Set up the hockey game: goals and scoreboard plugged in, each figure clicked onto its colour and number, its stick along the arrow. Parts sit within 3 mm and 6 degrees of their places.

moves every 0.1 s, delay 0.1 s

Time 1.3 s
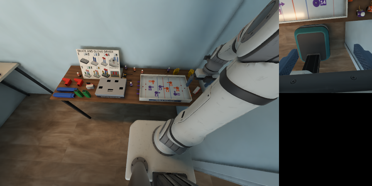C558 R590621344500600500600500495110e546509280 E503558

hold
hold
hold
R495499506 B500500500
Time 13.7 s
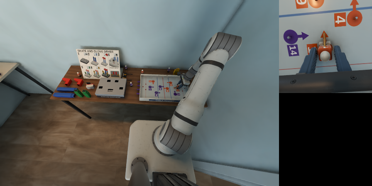C558 R592683388479598502505499600036e577551338 E503558

R500497500
R502490499
R504484499
R504481499
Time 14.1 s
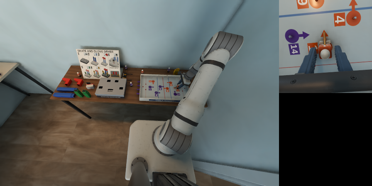C558 R592679387479598502505499600036e577549336 E503558

R507483500500502499540
R514490499500505497540
R523497498499509495540
R531500498498515492540
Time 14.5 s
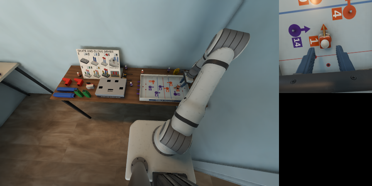C558 R598675387483598503512500599050e578546333 E503558

R537500498497521488500
R542499496496526485500
R545500495494528485500
R544500495492527486500
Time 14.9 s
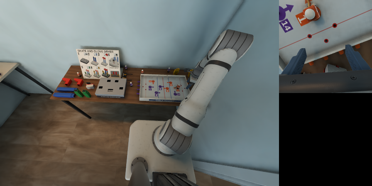C558 R617675386504600498550500587081e580548333 E503558

R542501495491525487500
R539501494492520489500
R533503495494514493500
R524504497497508497500
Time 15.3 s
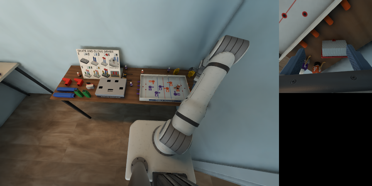C558 R632676384514598485571500571081e585554335 E503558

R514505499
hold
hold
R500499500
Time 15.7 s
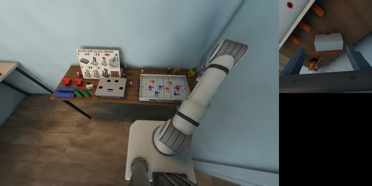C558 R635677383514598485571500570081e587557336 E503558

hold
R501502500500500500509
R502507500
R504515499
R506524498500499500500
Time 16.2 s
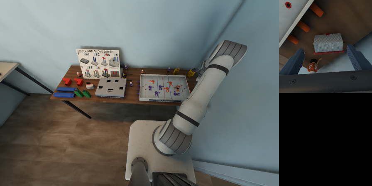C558 R636680383514598485571500570090e588559337 E503558

R506528497
R505525497
R503519498501500499489
R501514498
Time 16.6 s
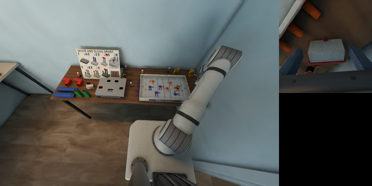C558 R638691382515598485571500571088e591566338 E503558

R501509498
R501505499
hold
hold
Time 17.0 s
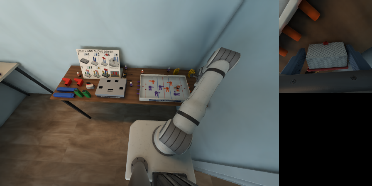C558 R638693382515598486571500571079e592568339 E503558

R500499500500500500460
R500499500500500500460
R500499500500500500460
R500500500500500500490
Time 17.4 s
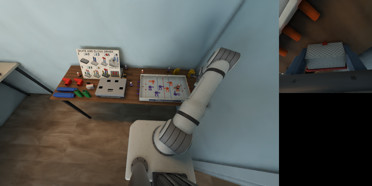C558 R638693382515598486571500571067e592567339 E503558

R500500499500500500490
R500500499500500500490
hold
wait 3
R500492500
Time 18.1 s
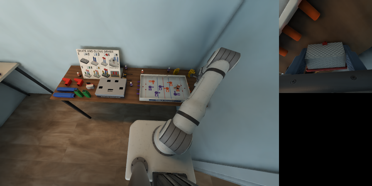C558 R638693382515598486571500571067e592567339 E503558

R499483500
R497473500
R495470500500502500500
R494474501500509500500
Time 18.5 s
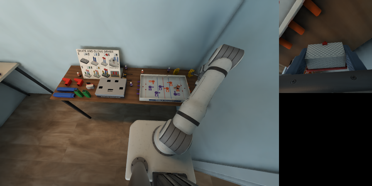C558 R637683382515598486571499570067e590561337 E503558

R493482500499516501500
R492487500499523500500
R491489500500529500500
R490491500500532500500
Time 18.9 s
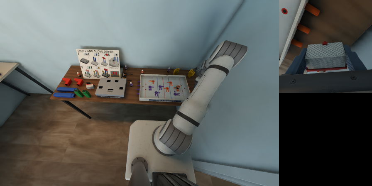C558 R634677382510598481590500544067e588558336 E503558

R490492500500534500500
R488494500500534500500
R487495500500534500500
R487496501500534500500
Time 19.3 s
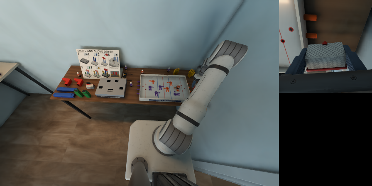C558 R629674382500598479600500496067e588558336 E503558

R487497502500534500500
R486498502500534500500
R486499501500534500500
R486499501500534500500
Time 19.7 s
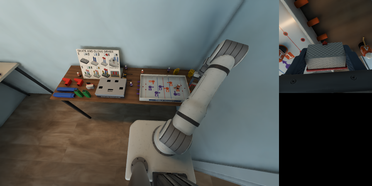C558 R623673383490598482586500449067e588557335 E503558

R486500502500534500500
R486500503500533500500
R486501503500533501500
R487501502500534501500
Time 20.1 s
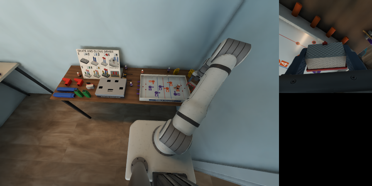C558 R617673384482598489552500414067e587555334 E503558

R488502502500534500500
R487503503500532500500
R487505503501528500500
R487509503501521500500
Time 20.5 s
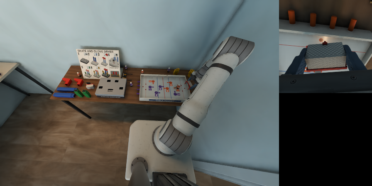C558 R612675385478598498508500400067e586552332 E503558

R487513502500514500500
R491515501500507500500
R495515500
R498510499
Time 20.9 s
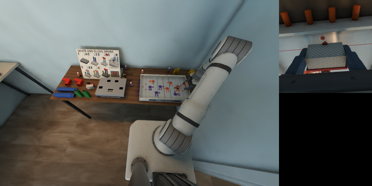C558 R608681385478598501494500400067e586554334 E503558

hold
hold
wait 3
R500500501
R500501502
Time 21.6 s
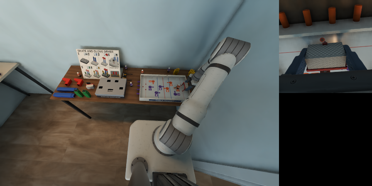C558 R608682385478598501495500400067e586554335 E503558

R499502503
R499503504
R499503503
R499505501
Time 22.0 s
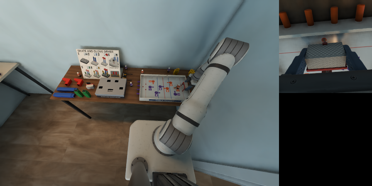C558 R608683387478598501495500400067e586556336 E503558

R500506500
R500506500
R500505500
R500505500
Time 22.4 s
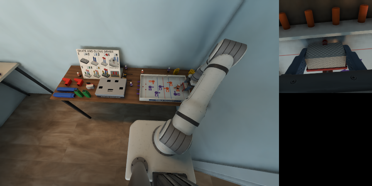C558 R608685387478598501495500400067e587557336 E503558

R500507500
R500508500
R500508500
R500509500
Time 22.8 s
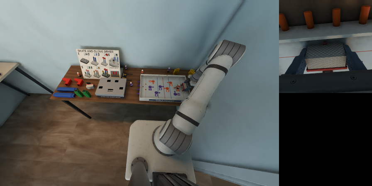C558 R608686387478598502495500400067e587558337 E503558

R500512500
R500501500
hold
hold
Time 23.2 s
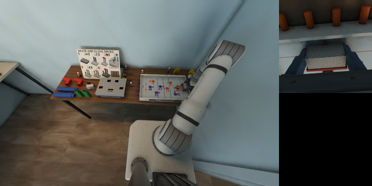C558 R608686387478598501495500400067e587558336 E503558

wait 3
R500500500
R500499500
hold
hold
R500499500500500500512
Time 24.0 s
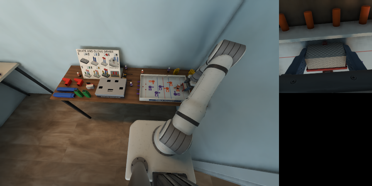C558 R608686387478598501495500400067e587558337 E503558

hold
hold
hold
R501496500
